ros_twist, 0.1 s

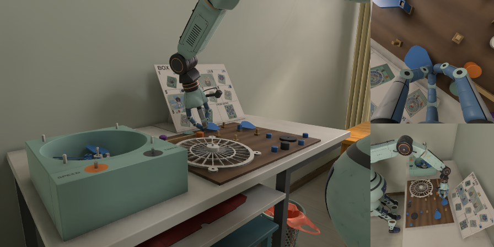R 617 -169 38, -1 -35 -93, 2 93 -36, 7, tips 0 -8 146, 12 5 146, -13 6 146. Base. Camera -65 481 255, 75 -62 -22, -64 -77 -2

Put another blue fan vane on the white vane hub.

twist: {linear: {x: 0.000, y: 0.000, z: 0.000}, angular: {x: 0.00, y: 0.00, z: 0.00}}
gripper: {position: 0.000}
thumb: {thumb_x: 0.000, thumb_y: 0.000, thumb_z: 0.000}
index: {index_x: 0.000, index_y: 0.000, index_z: 0.000}
middle: {middle_x: 0.000, middle_y: 0.000, middle_z: 0.000}
cmd_vel: {linear: {x: 0.000, y: 0.000}, angular: {z: 0.00}}
